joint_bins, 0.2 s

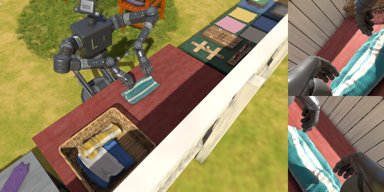R joints 124 37 -120 119 46 -53 82, 542 -91 870, 23 0 -97, 92 34 21, 47, tips 15 15 124, 21 78 126, 4 78 125, -12 78 121, -27 80 109. L joints 124 36 -119 117 46 -53 81, 548 84 869, 22 0 -97, -92 34 -21, 47, tips 15 -15 124, 21 -78 126, 4 -78 125, -12 -78 121, -27 -80 109. Torso joints 175. Base. Camera 1262 -702 1951, -41 45 -79, 72 69 2

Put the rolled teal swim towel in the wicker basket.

124 128 128 130 122 126 132 125 128 128 128 128 128 128 128 128 128 128 128 128 128 128 128 124 127 128 130 122 125 133 126 128 128 128 128 128 128 128 128 128 128 128 128 128 128 128 128 128 128 128
